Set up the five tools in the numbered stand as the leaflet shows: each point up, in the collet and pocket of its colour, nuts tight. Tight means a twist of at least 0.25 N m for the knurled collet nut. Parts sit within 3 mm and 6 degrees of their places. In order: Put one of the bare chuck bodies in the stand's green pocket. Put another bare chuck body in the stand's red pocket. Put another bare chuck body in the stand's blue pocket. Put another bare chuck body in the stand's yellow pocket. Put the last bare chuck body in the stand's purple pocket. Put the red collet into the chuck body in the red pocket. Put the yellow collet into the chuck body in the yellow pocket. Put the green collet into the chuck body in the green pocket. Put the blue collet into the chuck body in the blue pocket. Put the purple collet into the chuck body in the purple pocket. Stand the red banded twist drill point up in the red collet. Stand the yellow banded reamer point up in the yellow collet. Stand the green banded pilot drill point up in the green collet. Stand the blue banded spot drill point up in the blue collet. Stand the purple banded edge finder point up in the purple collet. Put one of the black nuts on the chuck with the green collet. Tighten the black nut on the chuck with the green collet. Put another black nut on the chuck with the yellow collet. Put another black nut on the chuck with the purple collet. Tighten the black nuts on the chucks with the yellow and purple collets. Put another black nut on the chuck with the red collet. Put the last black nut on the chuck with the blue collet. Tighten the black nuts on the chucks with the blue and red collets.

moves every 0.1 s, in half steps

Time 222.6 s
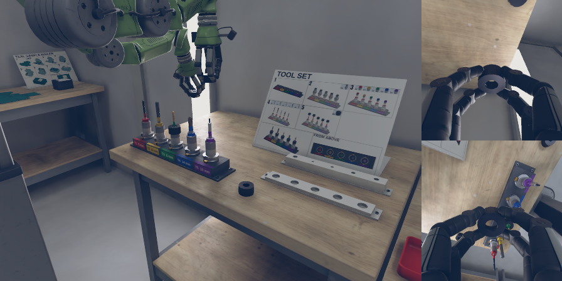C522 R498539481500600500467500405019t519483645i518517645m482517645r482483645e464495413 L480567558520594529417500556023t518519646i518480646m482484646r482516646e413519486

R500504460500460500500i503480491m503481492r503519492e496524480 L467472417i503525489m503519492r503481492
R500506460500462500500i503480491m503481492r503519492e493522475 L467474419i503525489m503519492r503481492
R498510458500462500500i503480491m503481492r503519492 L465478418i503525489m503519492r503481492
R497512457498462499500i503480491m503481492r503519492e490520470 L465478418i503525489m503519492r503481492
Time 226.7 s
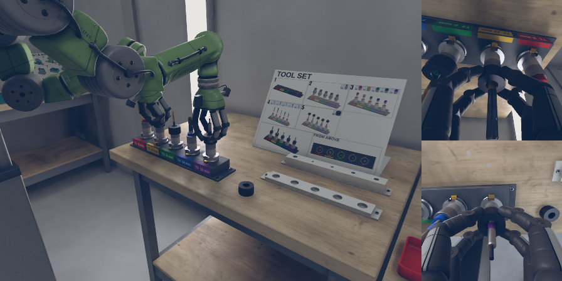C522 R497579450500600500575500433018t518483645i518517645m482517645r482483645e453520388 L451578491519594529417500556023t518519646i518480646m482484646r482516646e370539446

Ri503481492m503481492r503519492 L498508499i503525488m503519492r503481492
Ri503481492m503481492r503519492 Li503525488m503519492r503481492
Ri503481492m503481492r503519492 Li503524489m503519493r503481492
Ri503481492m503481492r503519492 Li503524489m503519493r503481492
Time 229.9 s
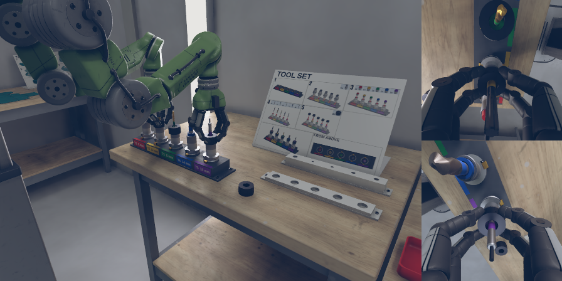C522 R497579450500600500592500540020t518482645i518517646m482517646r482483645e454535390 L451578491500600499438499421018t519517645i518483645m482483645r482517645e387538455

R499498497500512500500i500501500m500501500r500499500
R497496497t500499500i500501500m500501500r500499500
R497496497500476500500t500498500i500501500m500502500r500498500
R498496499500434500500t500497500i500502500m500502500r500497500 L499498497
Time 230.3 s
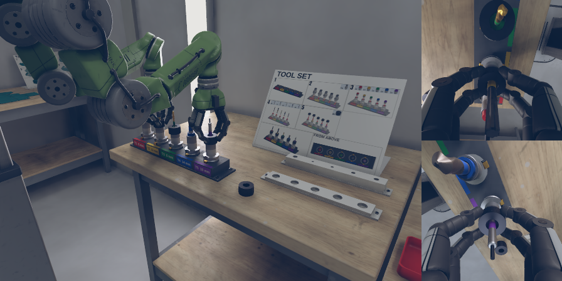C522 R497579450500600500587500549025t518480646i518521646m482520646r482480646e454535389 L451579491500600499438499421018t519517645i518483645m482483645r482517645e387538455

R498496499500404500500t500497499i500502499m500503499
R496498499500392500500t500498499
R498498499500392500500t499500500
R499500497500394500500t500501500m500500501
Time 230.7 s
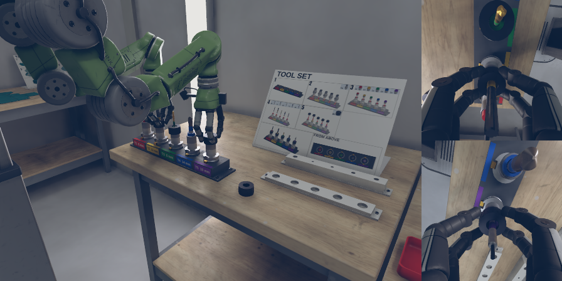C522 R497579450500600500528500596029t518478645i518522645m482523645r482479646e454534389 L451578491500600500438499421018t519517645i518483645m482483645r482517645e387538455

R499498497500392500500m500499500
R498500499500392500500t500499501i500502501m500501501r500498501e499484497 Le502502501
R498498499500392500500t500498501m500502500
R499498497500394500500
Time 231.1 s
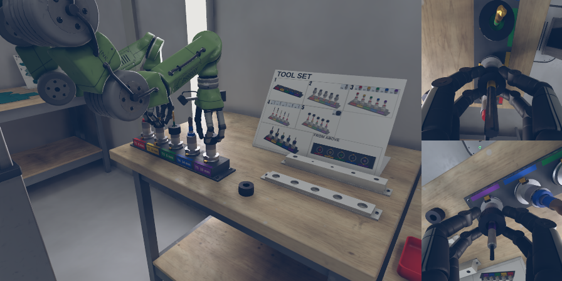C522 R497579450500600500451500587031t518477646i518524646m482523646r482477646e453531389 L451579491500600500438499421018t519517645i518483645m482483645r482517645e387538455

R498498499503394499500m500502500r500498500
R498500499500392500500t500498500i500501500r500498500
R498498499500392500500
R499498497500392500500i500501500
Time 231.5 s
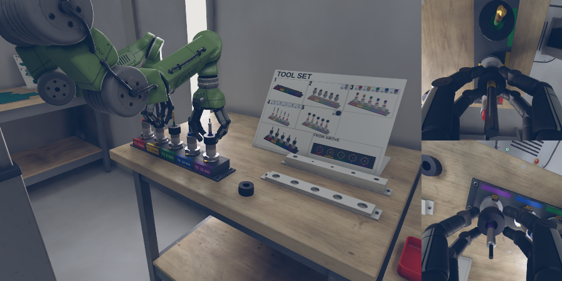C522 R497579450499600500404500527034t518475646i518525646m482525646r482475646e453529389 L451579491500600499438499421018t519517645i518483645m482483645r482517645e387538455

R499500497500394500500r500499500
R498500499501394498500
R498498499501392498500t500500501
R498498499500392500500
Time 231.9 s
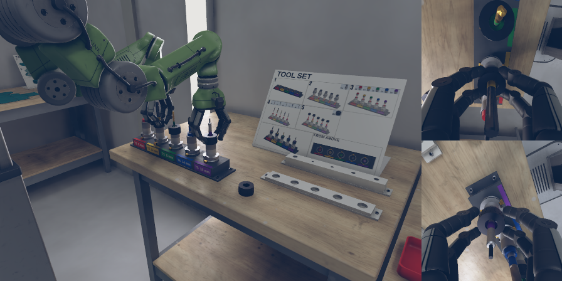C522 R497579450500600500413500451035t518475646i518525646m482525646r482475646e453527388 L451579491500600500438499421018t519517645i518483645m482483645r482517645e387538455

R499498497500392500500
R499498497502392501500m500501501
R499500497500394500500
R498500499500394500500
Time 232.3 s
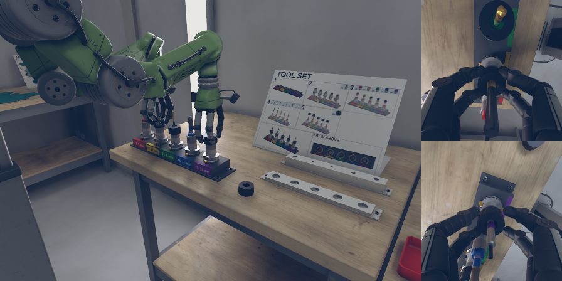C522 R497579450500600500473500404034t518475647i518525646m482526647r482475646e453524388 L451579491500600500438499421018t519517645i518483645m482483645r482517645e387538455

R498498499500394500500
R499498497502392501500
R499498497503392499500
R498500499501394498500
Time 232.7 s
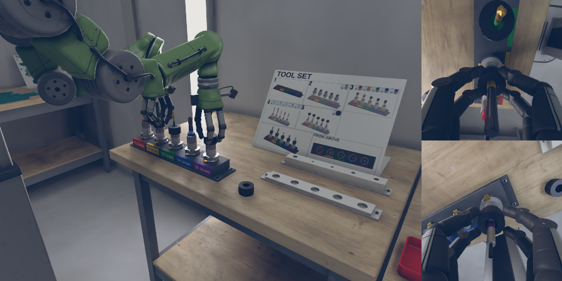C522 R497579450500600500549500413034t518475647i518525646m482526647r482475646e452522388 L451579491500600499438499421018t519517645i518483645m482483645r482517645e387538455

R498498499500392500500
R499498497500392500500
R499498497500392500500t500506500i500495500m500494500r500505500
R498498499500392500500t500512500i500490500m500488500r500511500
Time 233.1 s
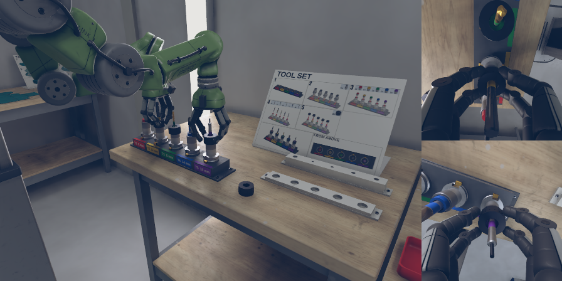C522 R497579450500600500596500473029t518478647i518523646m482523647r482477646e452519388 L451579491500600500438499421018t519517645i518483645m482483645r482517645e387538455

R498498499500418500500i500489501m500488500r500512501
R498500499500458500500t500503498i500495498m500495497r500505498
R499500497t500507496i500487494m500488494r500510495
Rt500510494i500484492m500484492r500514492
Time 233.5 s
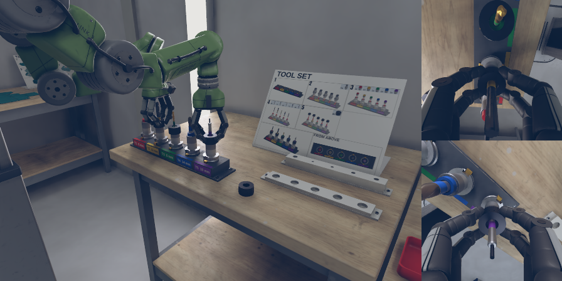C522 R497579450500600499600500502021t519482646i518519646m482518646r482483646e452518388 L451579491500600499438499421018t519517645i518483645m482483645r482517645e387538455

Rt500509496i500486494m500487494r500511495
R498496499502508501500m500488495 L498498499501508498500
R498496499501544498500 L498498499501546498500
R498496499501584498500 L497498497502588501500
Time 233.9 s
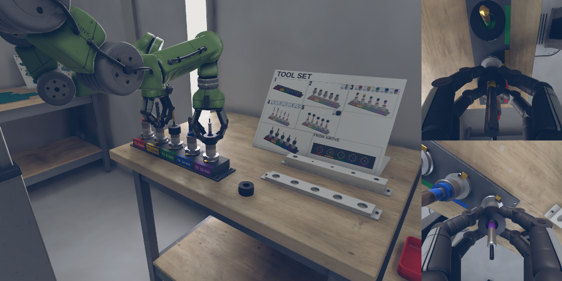C522 R497579450500600500598500480020t519482646i518518645m482517645r482483645e452518388 L451578491500600500422500437018t519517645i518483645m482483645r482517645e387538454

R498496499500604500500t499509496i500486495m500487495r500512495 L497498497502608501500
R498496499500608500500t499511495i500484493m500484494r500514494 L498498499500612500500
R499496497500608500500t499513495i500482492m500482493r500517493 L498500499500614500500
R499496497500606500500t500514494i500481491m500481492r500518492e502506501 L499500497500614500500e502498501
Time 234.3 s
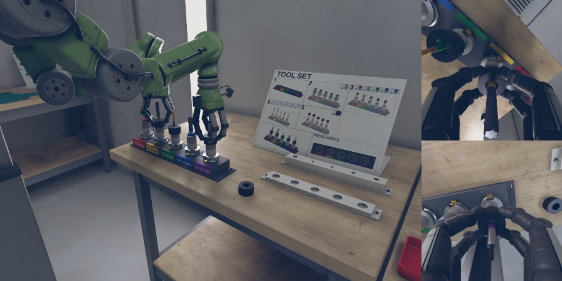C522 R497579450500600500556500417019t519482645i518518645m482517645r482483645e452521388 L451579491500600500401500514018t519517645i518483645m482483645r482517645e387538454

R499496497500606500500i500481492 L499498497500614500500
R498496499500608500500 L499496497500612500500
R499496497500608500500 L499496497500612500500
R499496497500608500500 L499496497500614500500
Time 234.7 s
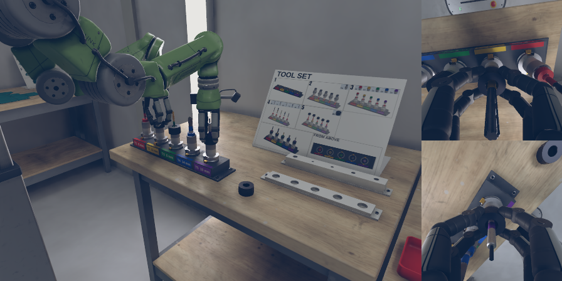C522 R497579450499600500481500402019t519483645i518517645m482516645r482483645e452523388 L451579491500600500443500582018t519517645i518483645m482483645r482517645e387537454

R499496497498608499500 L499496497500614500500
R499496497498606499500 L499496497500614500500
R499496497500606500500 L499496497501612498500
R499496497500608500500 L499496497501612498500
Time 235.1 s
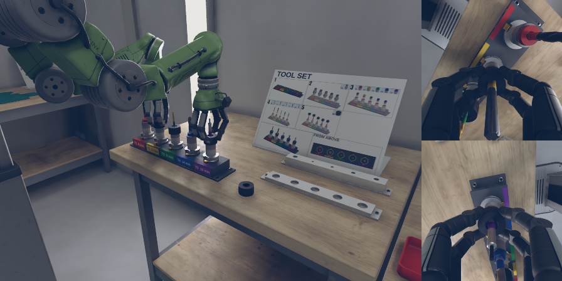C522 R497579450500600500417500444019t519483645i518517645m482516645r482483645e453526388 L451579491500600500522500597018t519517645i518483645m482483645r482517645e386536454

R499496497500608500500 L499496497500614500500
R499496497500606500500 L499496497500614500500
R499496497500606500500 L499496497500612500500
R499496497500608500500 L499496497500614500500
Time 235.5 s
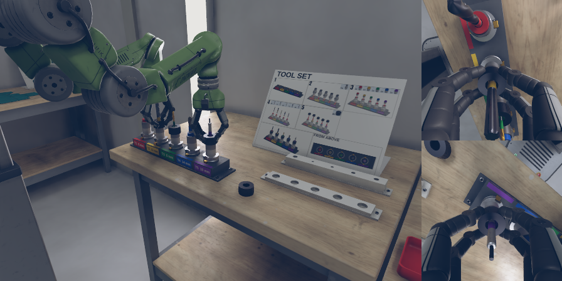C522 R497579450500600500402500519019t519483645i518518645m482517645r482483645e453529388 L451579491500600500587500549018t519517645i518483645m482483645r482517645e386535454

R499496497500608500500 L499496497500614500500
R497496497500608500500 L499496497500614500500
R499496497499606502500 L499496497500612500500
R499496497499608502500 L499496497501614498500
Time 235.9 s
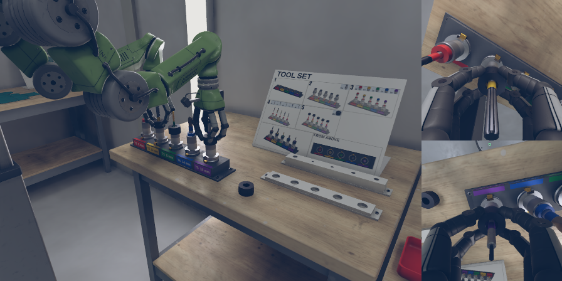C522 R497579450500600500444500583019t519483645i518518645m482517645r482483645e453531388 L451579491500600500595500469018t519517645i518483645m482483645r482517645e386533454

R499498497500608500500 L499496497501614498500
R496496499500606500500 L499496497500612500500
R497496497500608500500 L499496497500614500500
R497496497500608500500 L499496497500606500500t499492497i501515494m501514495r501484494
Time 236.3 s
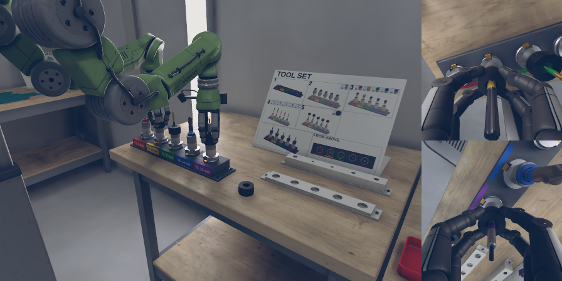C522 R497579450500600500519500598019t519483645i518518645m482517645r482484645e453533389 L451579491500600500542500409018t519517645i518483645m482483645r482517645e385531453

R498496499500608500500t499513495i501481492m501482493r501517493 L499496497500568500500t500497499i500505498m500505498r500494498
R498496499500606500500 L499494497t500501500i500499500m500499500r500501500
R498496499502606501500i501481492m501482493r501517493 L498496499t500501500i500499500r500501500
R498496499500600500500t499510496i501485494m501486495r501513495 L498498499500492500500t500502500i500499500m500499500r500502500
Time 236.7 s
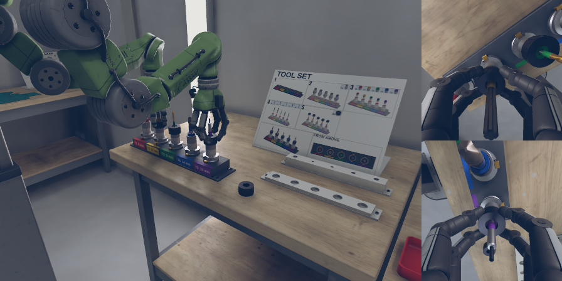C522 R497579450500600500583500556019t519483645i518518645m482517645r482483645e454535389 L451579491500600500523500403022t519518645i518480646m482480646r482519646e385530453

R498496499500564500500t500503499i500495499m500495499r500505499 L498498499500456500500t500502500i500499500m500499500r500502500
R498496499500524500500t500499500i500501500m500501500r500499500 L499498497500418500500t500503500i500497500m500498500r500503500
Rt500499500i500501500r500499500 L498500499500396500500m500498500r500503500
R498498499500492500500t500499499i500501499m500501499r500498499 L496500499500392500500m500498499
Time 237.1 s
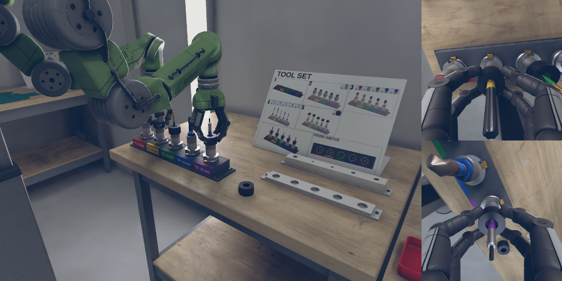C522 R497579450500600500592500540023t519480646i518520646m482519646r482481646e454535390 L451579491500600500574500433028t519521645i518478646m482477646r482522646e386531454

R498498499500456500500t500498500i500502500m500502500 L496498499500392500500r500501500
R498498499500418500500t500497500i500503500m500503500r500497500 L498500499500394500500t500501500i500499500m500499500r500501500
R497500497500398500500t500497500m500503500r500498500 L498500499500394500500t500503501i500498501m500499501r500502501
R499500497500392500500 L499500497500392500500m500498501
